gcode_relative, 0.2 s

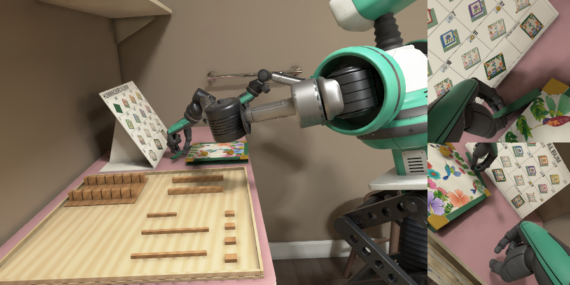R 724 -80 66, 15 -7 -99, 58 81 3, 4, tips 16 33 124, 16 60 125, 6 44 75, -10 40 66, -22 39 59. L 724 227 25, 2 1 -100, -88 -48 -3, 8, tips 14 -35 124, 24 -58 125, 6 -59 125, -10 -43 56, -22 -42 51. Base. Camera -300 965 385, 73 -64 -26, -67 -74 -7

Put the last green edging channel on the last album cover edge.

T1 G91 G1 X0.0 Y0.0 Z0.0 A0.0 B0.0 C0.0 S4.4
T2 G91 G1 X-0.3 Y-1.3 Z0.5 A0.0 B0.0 C0.0 S0.0
